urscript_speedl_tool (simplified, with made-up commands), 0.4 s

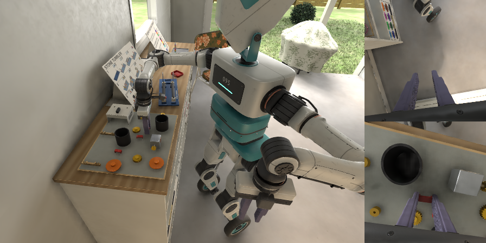R -164 710 783, 0 100 0, -3 0 -100, 31. L 205 573 274, 0 100 0, 99 0 -16, 32. Base. Camera 750, 1 64 77, 100 -2 0

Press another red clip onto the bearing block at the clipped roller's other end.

right: speedl(in_tool([0.009, -0.123, -0.090, 0.01, 0.00, 0.37]), a=5)
right: rq_move(213)
left: speedl(in_tool([0.000, 0.000, 0.000, 0.00, 0.00, 0.00]), a=5)
left: rq_move(190)
set_base([0.000, 0.000, 0.000])
